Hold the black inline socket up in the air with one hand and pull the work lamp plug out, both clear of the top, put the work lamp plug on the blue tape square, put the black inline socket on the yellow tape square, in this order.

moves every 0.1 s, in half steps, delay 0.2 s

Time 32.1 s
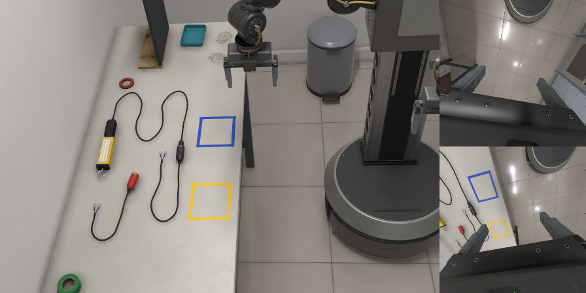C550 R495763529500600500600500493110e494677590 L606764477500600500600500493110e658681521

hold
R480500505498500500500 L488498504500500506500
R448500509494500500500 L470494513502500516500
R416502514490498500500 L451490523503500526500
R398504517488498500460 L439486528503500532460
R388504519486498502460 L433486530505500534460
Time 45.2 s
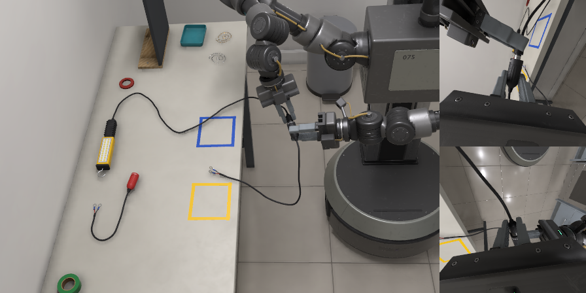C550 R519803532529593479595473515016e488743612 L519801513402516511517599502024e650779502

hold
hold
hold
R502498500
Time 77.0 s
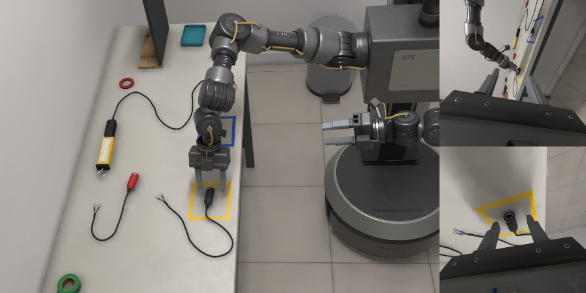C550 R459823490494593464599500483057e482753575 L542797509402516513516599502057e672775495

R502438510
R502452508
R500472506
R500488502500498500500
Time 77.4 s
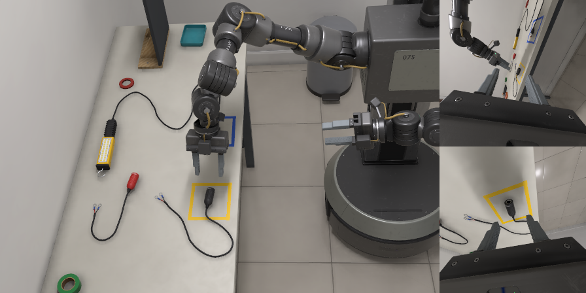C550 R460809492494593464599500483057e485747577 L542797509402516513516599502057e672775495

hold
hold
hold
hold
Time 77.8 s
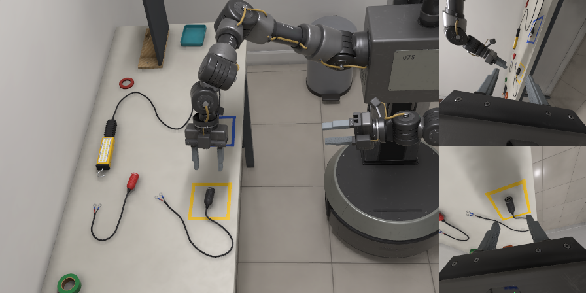C550 R460806492494593463599500484057e486746577 L542797509402516513516599502057e672775495

hold
hold
hold
hold
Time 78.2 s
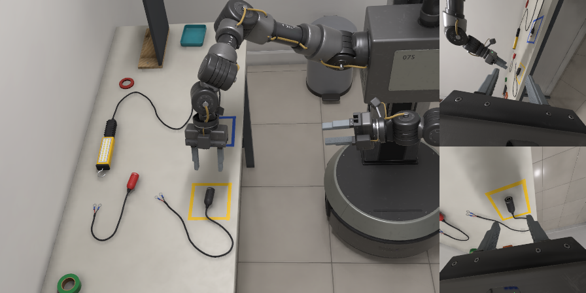C550 R460806492494593463599500484057e486746577 L542797509402516513516599502057e672775495

hold
hold
hold
hold
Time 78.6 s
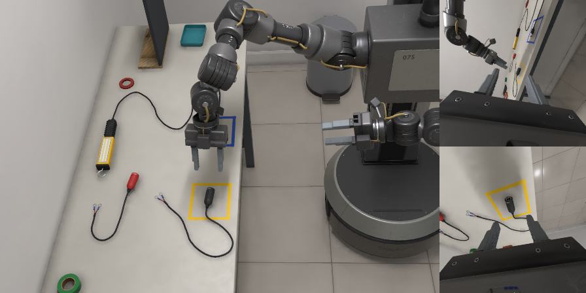C550 R460806492494593463599500484057e486746577 L542797509402516513516599502057e672775495

done
